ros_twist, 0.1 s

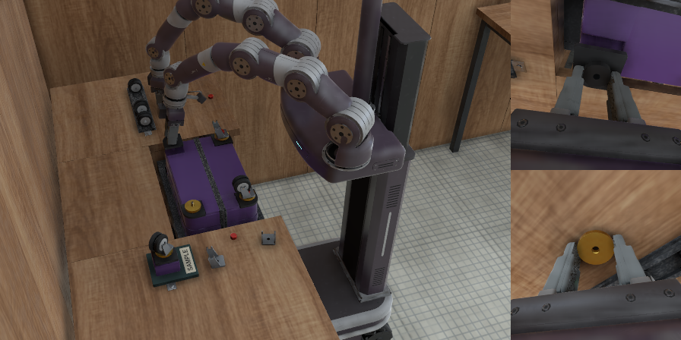R 457 -463 15, 1 0 -100, 49 87 0, 44. L 479 -194 75, 19 -1 -98, -1 100 -1, 33. Base. Camera 643 1355 1273, -20 -72 -66, -96 28 -1

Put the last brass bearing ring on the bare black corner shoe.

right_twist: {linear: {x: 0.000, y: 0.000, z: 0.000}, angular: {x: 0.00, y: 0.00, z: 0.00}}
right_gripper: {position: 0.034}
left_twist: {linear: {x: 0.006, y: -0.007, z: -0.083}, angular: {x: 0.00, y: 0.00, z: 0.00}}
left_gripper: {position: 0.000}
cmd_vel: {linear: {x: 0.000, y: 0.000}, angular: {z: 0.00}}
